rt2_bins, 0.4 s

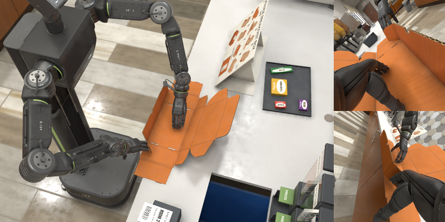R 386 -198 932, 0 0 -100, 59 81 0, 81, tips 13 -11 103, 17 89 104, 4 89 105, -11 90 102, -24 88 86. L 504 36 903, 1 -3 -100, -14 99 -3, 81, tips 12 10 103, 18 -89 104, 4 -89 105, -11 -90 102, -24 -88 86. Base. Camera 789 -849 2323, -20 53 -83, 95 30 -3

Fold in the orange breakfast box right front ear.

0 137 171 127 128 128 128 0 128 128 128 128 128 128 128 128 128 128 128 128 128 128 128 128 128 128 128 128 128 26 129 128 128 128 128 128 127 128 127 128 128 128 128 128 128 128 128 128
